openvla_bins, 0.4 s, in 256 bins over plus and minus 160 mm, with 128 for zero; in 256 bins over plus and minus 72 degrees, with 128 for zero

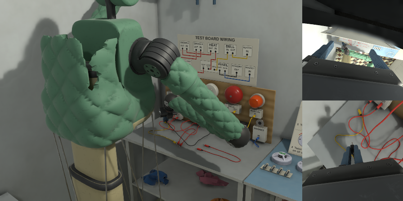R 94 122 2010, -13 59 80, 95 -15 26, 11. L 337 -605 1925, 6 94 34, 76 18 -63, 110. Camera 921, -6 -94 -34

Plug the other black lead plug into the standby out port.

197 137 81 131 153 137 0 129 128 128 128 128 128 255
